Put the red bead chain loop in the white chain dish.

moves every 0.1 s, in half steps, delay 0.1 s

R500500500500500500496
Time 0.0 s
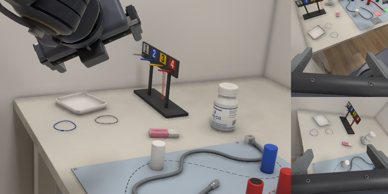C520 R486546417513548587589456511110e434477317 L398535463580560504498509400110e304529406

R503504512499502502500
R505508528496506507487
R510518555493514514500
R517526580491520521485
R519534596492526523500
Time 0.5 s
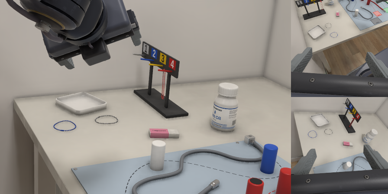C520 R487548423514551585592461508097e440475321 L398535462580560504498509400110e304529406

R522532600492528523491
R521532596493526520500
R522530589496524518500e584516577
R520530584498526515491e594530564
R524530585500528516500e591538571
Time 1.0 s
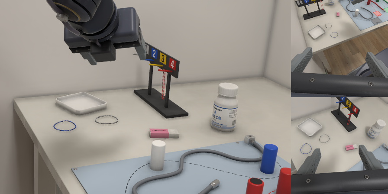C520 R492557448522560577597479488078e462475343 L398535463580560504498509400110e304529406

R526532592500530515490e575540588
R529534594502532514500e559542598
R531538593503532512491
R535542592504534509500
R538544587504534509493
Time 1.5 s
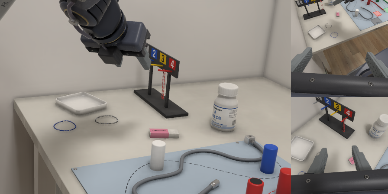C520 R500568474535564569591493460050e480486366 L398535463580560504498509400110e304529406

R536542573506532507500
R534538557505526505500
R527528538504518501500
R520518522504512501500
R508506508
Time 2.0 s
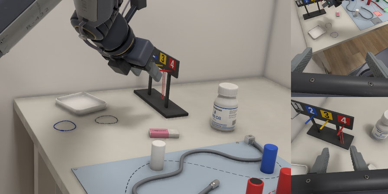C520 R507577490546564562581499441043e485498387 L398535463580560504498509400110e304529406

R502500501502502499497
hold
hold
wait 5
R501496496
hold
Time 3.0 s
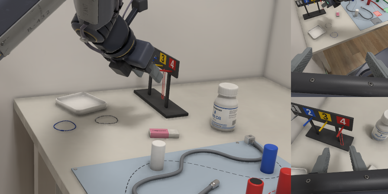C520 R508578491548563562579500439040e485500389 L398535463580560504498509400110e304529406

R499498498
hold
hold
R505506505
R514518513500500500497
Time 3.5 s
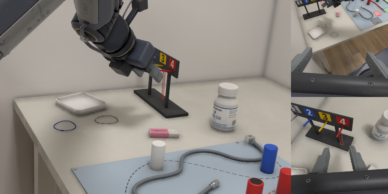C520 R508578491548563562579500439040e485499389 L398535463580560504498509400110e304529406

R522530521
R528536528
R529538532
R524534529
R518524522
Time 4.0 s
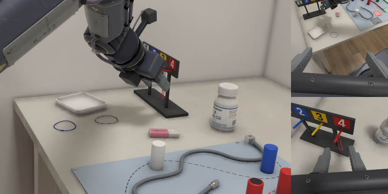C520 R514586497548563561579500438037e488507395 L398535463580560504498509400110e304529406

R512514515500500500463
R508506508
hold
hold
hold
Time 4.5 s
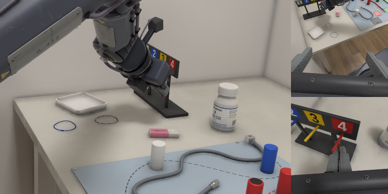C520 R517590501548563561579500439001e489512398 L398535463580560504498509400110e304529406

R493490496
R483480490
R469466485
R461460479
R453458477
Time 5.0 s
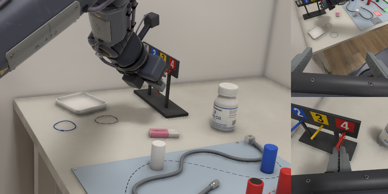C520 R514586499548563561579500439001e487508397 L398535463580560504498509400110e304529406

R446460475
R439470481498490501500
R433482489498482501500
R422494502496474501500
R410502513496472501500
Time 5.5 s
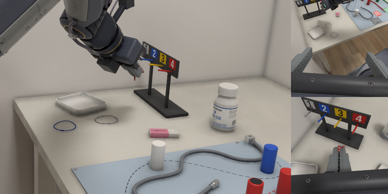C520 R501578495545563563582500442001e483499391 L398535463580560504498509400110e304529406

R409510522497470503500
R410520526497470503500
R416532528497470503500
R422540527496470501500
R451538517496478501500
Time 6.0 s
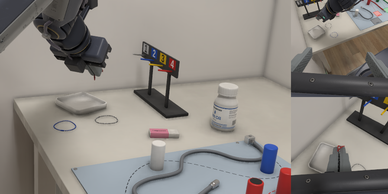C520 R476582501525566571595500467001e481501396 L398535463580560504498509400110e304529406

R473530509499486502500
R492516502501492502500
R498506499
hold
hold
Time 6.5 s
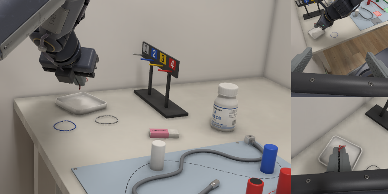C520 R469589503515568572598500479001e481505400 L398535463580560504498509400110e304529406

R497514503
R496530507
R494542508
R495542505
R497536503
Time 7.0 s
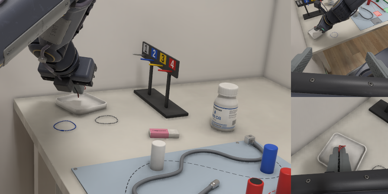C520 R468595505515568572598500479001e482509403 L398535463580560504498509400110e304529406

R500524500
hold
R499502498
hold
hold
R499500498500500500521
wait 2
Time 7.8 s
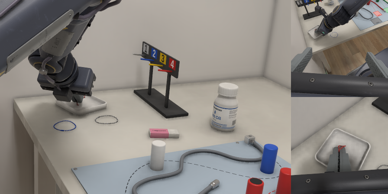C520 R468600505515568572598500479001e483513405 L398535463580560504498509400110e304529406

hold
hold
hold
R501492496
R500482492
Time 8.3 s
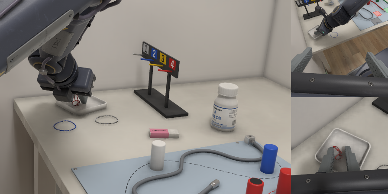C520 R468600505515568572598500479022e483513405 L398535463580560504498509400110e304529406

R498464484
R494448477
R492432471500500500522
R493420467
R494422469500500500540
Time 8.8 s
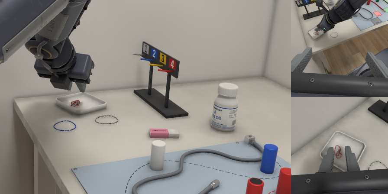C520 R467590501515568572598500479022e481505399 L398535463580560504498509400110e304529406

R495438474500500500540
R497460482500500500540
R499480490500500500534
R499494496
hold
